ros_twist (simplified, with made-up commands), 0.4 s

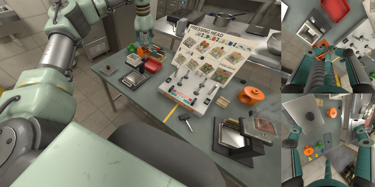R 403 -371 453, 54 -13 -83, 51 -74 44, 142, tips 0 -82 147, 71 41 147, -71 41 147. L 607 260 267, 10 -7 -99, 88 -47 12, 1, tips 0 10 147, 7 -4 147, -7 -4 147. Base. Head 27 52. Camera 93 33 566, 55 28 -79, 45 -89 0

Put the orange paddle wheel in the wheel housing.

right_twist: {linear: {x: 0.000, y: 0.001, z: 0.000}, angular: {x: 0.00, y: 0.00, z: 0.00}}
right_gripper: {position: 0.142}
right_thumb: {thumb_x: 0.000, thumb_y: 0.000, thumb_z: 0.000}
right_index: {index_x: 0.000, index_y: 0.000, index_z: 0.000}
right_middle: {middle_x: 0.000, middle_y: 0.000, middle_z: 0.000}
left_twist: {linear: {x: 0.004, y: 0.105, z: -0.035}, angular: {x: 0.00, y: -0.01, z: 0.36}}
left_gripper: {position: 0.006}
left_thumb: {thumb_x: 0.000, thumb_y: 0.000, thumb_z: 0.000}
left_index: {index_x: 0.003, index_y: 0.002, index_z: 0.001}
left_middle: {middle_x: 0.000, middle_y: 0.000, middle_z: 0.000}
cmd_vel: {linear: {x: 0.000, y: 0.000}, angular: {z: 0.000}}
head: {pan: 0.00, tilt: 0.00}
